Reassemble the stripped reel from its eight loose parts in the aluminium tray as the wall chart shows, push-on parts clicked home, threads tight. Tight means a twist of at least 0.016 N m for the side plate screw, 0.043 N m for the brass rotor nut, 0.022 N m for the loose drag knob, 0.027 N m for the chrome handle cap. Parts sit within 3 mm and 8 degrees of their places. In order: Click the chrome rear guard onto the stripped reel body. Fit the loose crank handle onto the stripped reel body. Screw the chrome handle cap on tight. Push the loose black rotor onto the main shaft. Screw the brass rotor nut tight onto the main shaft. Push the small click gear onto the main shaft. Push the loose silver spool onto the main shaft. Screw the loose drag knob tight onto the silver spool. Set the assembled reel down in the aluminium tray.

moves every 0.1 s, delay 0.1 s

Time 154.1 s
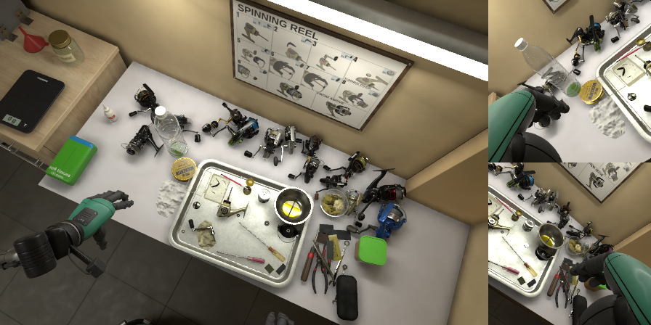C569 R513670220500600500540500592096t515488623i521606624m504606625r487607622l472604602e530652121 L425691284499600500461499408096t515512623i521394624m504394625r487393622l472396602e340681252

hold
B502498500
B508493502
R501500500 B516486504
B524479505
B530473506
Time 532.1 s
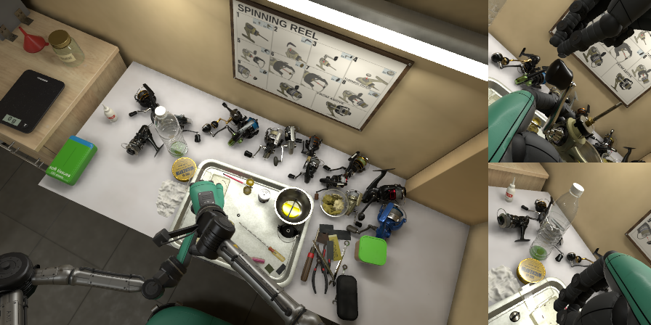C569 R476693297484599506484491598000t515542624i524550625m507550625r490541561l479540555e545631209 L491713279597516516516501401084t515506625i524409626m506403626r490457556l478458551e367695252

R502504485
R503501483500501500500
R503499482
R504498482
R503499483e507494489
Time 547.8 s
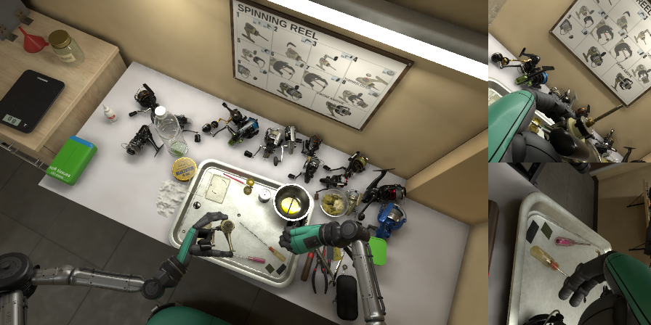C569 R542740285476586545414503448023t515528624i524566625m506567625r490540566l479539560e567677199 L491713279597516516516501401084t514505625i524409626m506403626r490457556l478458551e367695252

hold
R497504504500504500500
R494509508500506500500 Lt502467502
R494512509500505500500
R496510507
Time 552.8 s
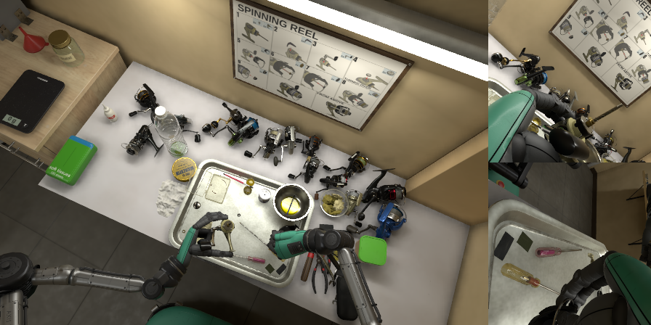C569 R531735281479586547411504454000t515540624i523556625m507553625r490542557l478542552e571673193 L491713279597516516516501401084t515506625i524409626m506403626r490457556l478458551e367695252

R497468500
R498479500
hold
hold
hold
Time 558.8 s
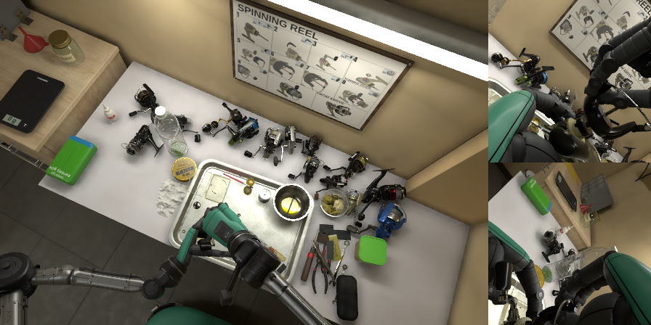C569 R490695288502590543417478551000t515540624i525555625m507553625r490543556l478542551e563639195 L491713279597516516516501401084t514505625i524409626m506403626r490457556l478458551e367695252

hold
hold
R499501499
R499502500500499501500
R499504500
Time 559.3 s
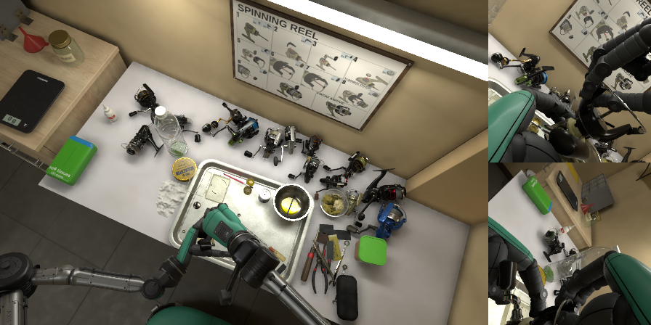C569 R489696288502590543417478551000t515540624i525555625m507553625r490543556l478542551e563639195 L491713279597516516516501401084t514505625i524409626m506403626r490457556l478458551e367695252

R500503500t504519492i496487494
R499504500
R499503500
R499503500
R500503499
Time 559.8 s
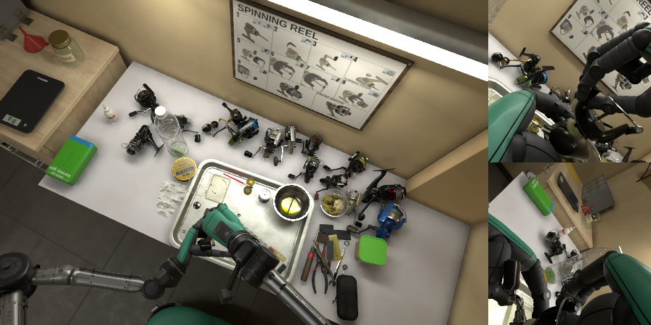C569 R489698288501590543417477550000t515540624i523555625m507553625r490543556l478542551e563640196 L491713279597516516516501401084t514505625i523409626m505403626r490457556l478458551e367695252

R500503499
R500503500
hold
hold
hold
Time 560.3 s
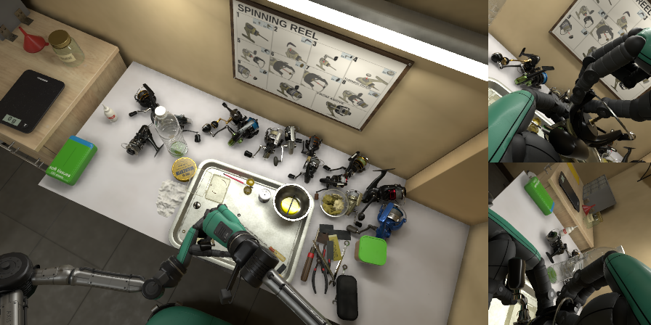C569 R489699288501590543417477550000t516540624i523555625m506553625r490543556l478542551e563641196 L491713279597516516516501401084t514505625i523409626m506403626r490457556l478458551e367695252

R499500499
R499501499
R499502500
hold
R500501500500501500500
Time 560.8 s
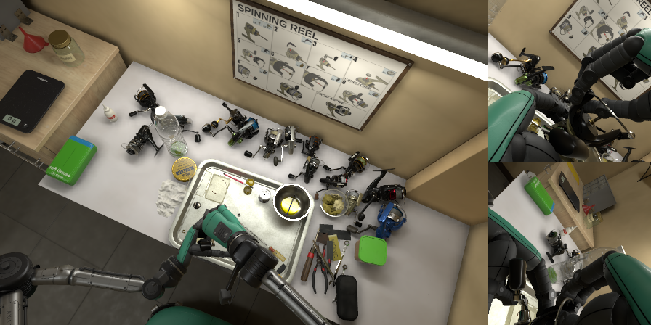C569 R489699289501590543417477550000t515540624i523555625m506553625r490543556l478542551e563641196 L491713279597516516516501401084t514505625i523409626m505403626r490457556l478458551e367695252

hold
hold
hold
R500499499
R500497499
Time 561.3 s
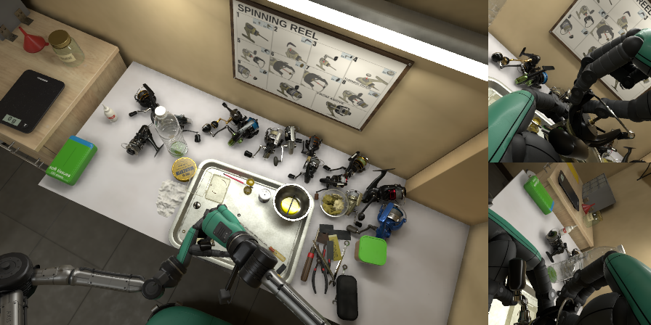C569 R489699288501590543417477551000t515540624i523555625m506553625r490543556l478542551e563640196 L491713279597516516516501401084t514505625i523409626m505403626r490457556l478458551e367695252

R501496499t503518493i498486494
R501495500501499500500
hold
Lt503467502
Rt502519492i496488495m499494497
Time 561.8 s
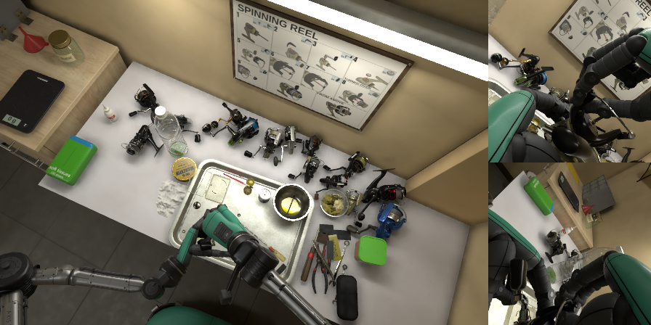C569 R489698288501590543416477550000t516540624i525554625m506552625r490543556l478542551e564641196 L491713279597516516516501401084t515505625i524409626m506403626r490457556l478458551e367695252

hold
hold
R499500500
R499501500t502514495i497490496m500496498e498496500
R499501500t501505499i499497499m500499500
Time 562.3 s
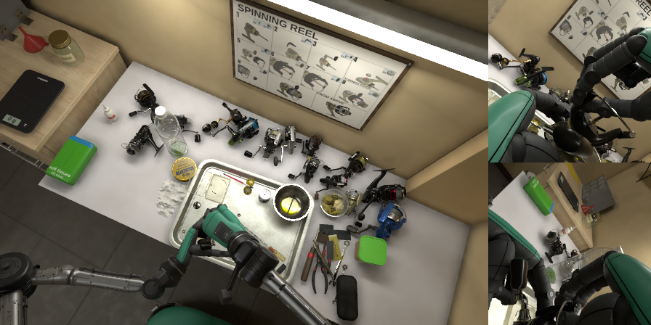C569 R489699288501590543417477550000t516540624i525555625m506552625r490543556l478542551e563640196 L491713279597516516516501401084t516506625i524409626m506403626r490457556l478458551e367695252

Rt500499500i500501500m500501500
Rt500499500i500501500m500501500
Rt500498500i500502500m500502500 Lt500467502
Rt500497500i500502500m500502500
Rt500497500i500502500m500503500
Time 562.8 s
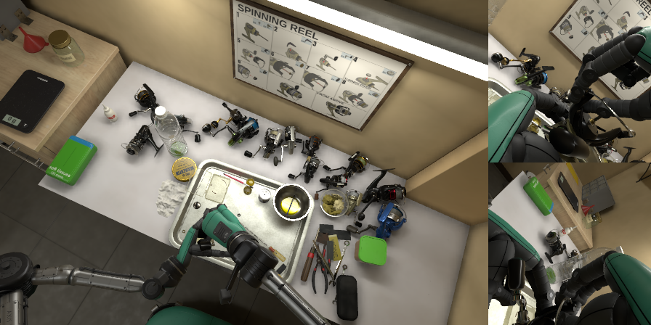C569 R489699289501590543417477550003t516538624i525557625m506554625r490543556l478542551e563640196 L491713279597516516516501401084t516506625i524409626m506403626r490457556l478458551e367696252

Rt500497500
Rt500499500
hold
hold
hold
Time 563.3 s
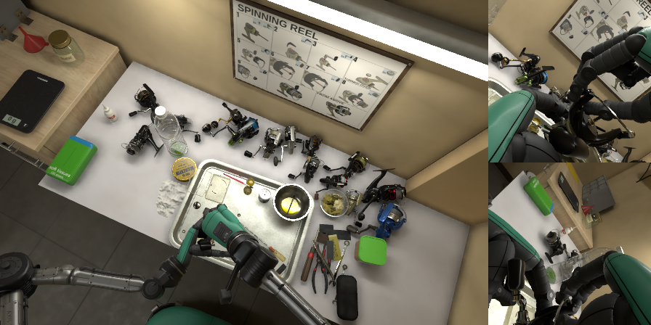C569 R489699289501590543416477550007t516535624i525559625m506557625r490543556l478542551e563640196 L491713279597516516516501401084t515506625i523409626m506403626r490457556l478458551e367696252

hold
R499500500
R499499500
R499496499
R499493497
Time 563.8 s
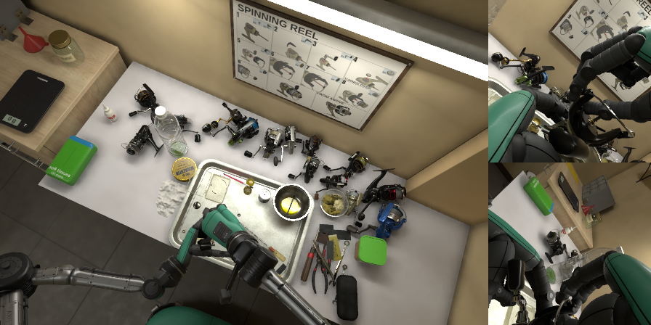C569 R488699289501590543416477550007t515535624i525559625m506557625r490543556l478542551e563639196 L491713279597516516516501401084t515506625i523409626m506403626r490457556l478458551e367696252

R499491496m500502500r500499502l501499502
R499491496r500498504l501498503
R499490495
R499489495i499500500r500498503l500499503
R499488495t500499500r500498503l500499504
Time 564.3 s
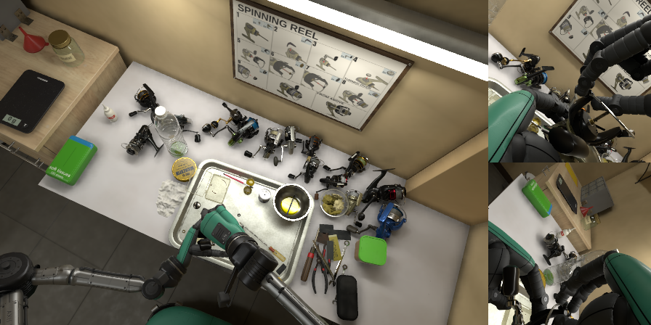C569 R488694287501590544416477550008t516535624i525559625m506559625r490541560l478540554e564638194 L491713279597516516516501401084t515506625i523409626m506403626r490457556l478458551e367696252

R499487494r500498503
R499483492r500500502l501500504
R500478489r500500502l501500502
R499475488r500500502l501500502e502490488
R499476488r500500502l500500501
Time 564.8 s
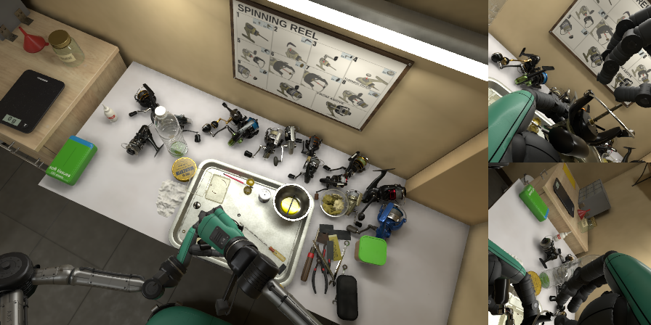C569 R488686283501590543416477550009t515534624i524559625m506559625r490539564l479539559e565636190 L491713279597516516516501401084t515506625i523409626m506403626r490457556l478458551e367696252

R499484493
R500494497499500500500r500501501
Rr500501501
hold
hold
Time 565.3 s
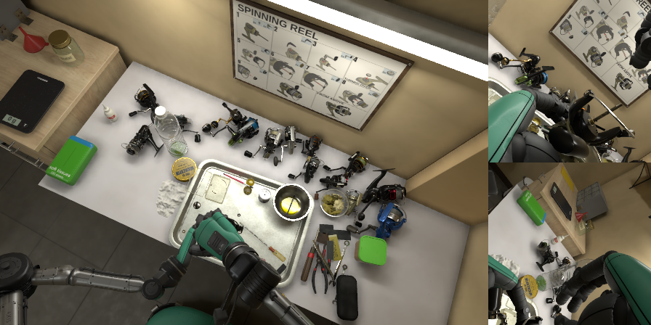C569 R488681280501590543416477550009t515534624i524559625m506559625r490540566l478539559e565634188 L491713279597516516516501401084t515506625i523409626m506403626r490457556l478458551e367695252

Rt500499501i500503501
Rt499489503i499514503m500494494
Rt499473503i496530503m499483475
Rt500461499i494538498m500485460
Rt501465496i495532495m500493460
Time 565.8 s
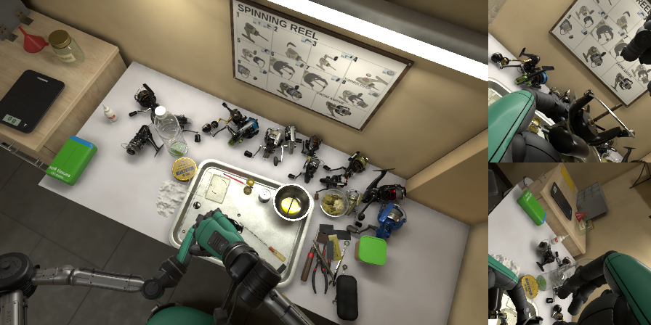C569 R488681280501590543416477550031t514517627i522581629m505546609r490540566l478539559e565634188 L491713279597516516516501401084t515506625i523409626m506403626r490457556l478458551e367695252

Ri494518495m501500476
Lt500467502
Rm501501496
hold
Rt500505501i500494501 L499499500
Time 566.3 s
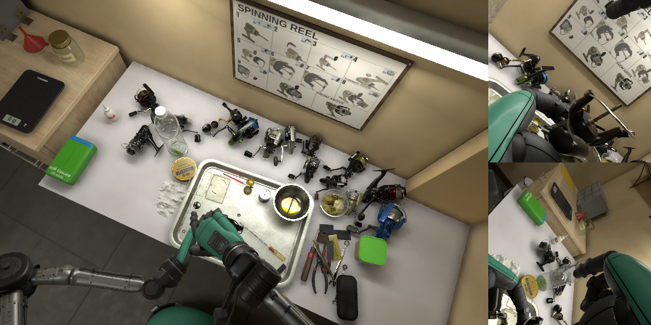C569 R488681280501590543416477550071t516488623i515605624m506543575r490540566l478539559e565634188 L491713279597516516516501401084t514505625i523409626m506403626r490457556l478458551e367695252

Rt499512502i500487502 L486498506
R500500499500501500500t499515500i500483496 L468497514
R497504501499506501500t500513495i500486492 L455496520
R493510502497512503500t500511490i500488485 L453495521
R490514503496516504500t501512484i501489487 L454495520
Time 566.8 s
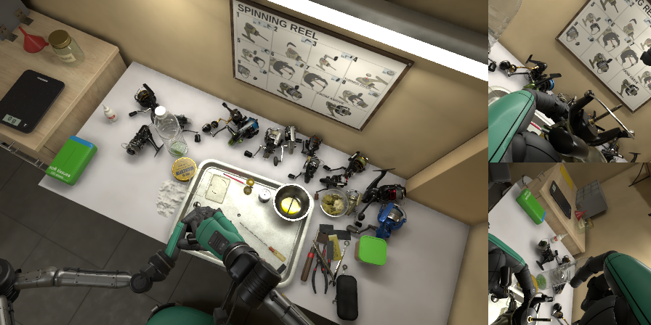C569 R487682281502591542419477554043t515506622i515585619m507544574r490540566l478539559e563632189 L478712285597516516516501401084t514505625i523409626m506403626r490457556l478458551e353688244

R490515504495517504500t501510487i502489492e481482510 L454496521
R491515504495517503500t501511492i502490497 L454496521
R491515503495517503500t501510497i501491499 L454495521t502467502
R491515503496518504500t501511499 L454495520
R490514504496518504500t501508499i500495500 L455495520
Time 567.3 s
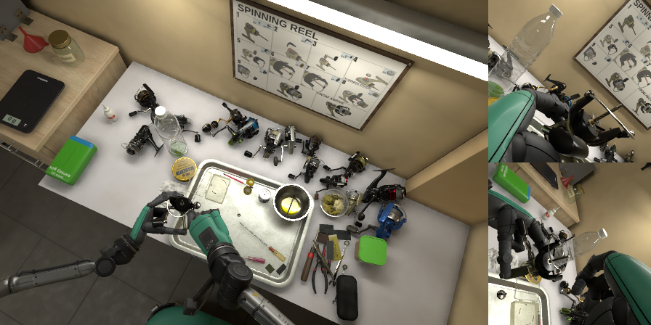C569 R482690282506594532440478577018t517523607i517568608m507544574r490540566l478539559e555627195 L455710295597516516516501401084t514505625i523409626m506403626r490457556l478458551e340675231

R490514504496517504500t499498499i500498499m500500499e484499517 L455496521
R490514504496517504500t499495500i500499500m499500500e482499517 L455495521
R491515504496517504500t500499500i500499500e482500517 L454495521
R491515504496517504500t501503500 L455496520
R491514503495517503500t501504500 L468497513
